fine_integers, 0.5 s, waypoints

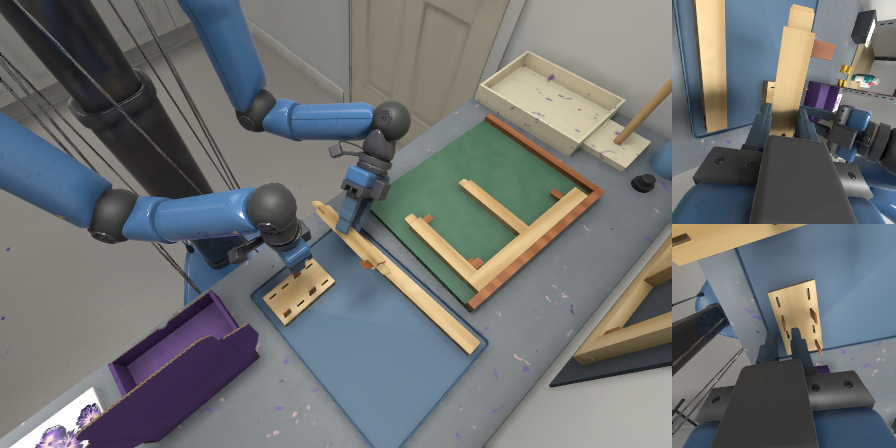R 405 79 111, -3 3 -100, 100 -7 -3, 22. L 438 207 151, 22 -70 -68, -2 -70 71, 35. Base. Camera 705 -31 776, -40 31 -86, 66 75 -4
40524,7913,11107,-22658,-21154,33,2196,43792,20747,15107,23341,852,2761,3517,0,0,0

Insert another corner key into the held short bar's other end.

39978,7629,5414,-22100,-22344,1,2196,43800,20736,15122,23338,852,2768,0,5,-5,-1
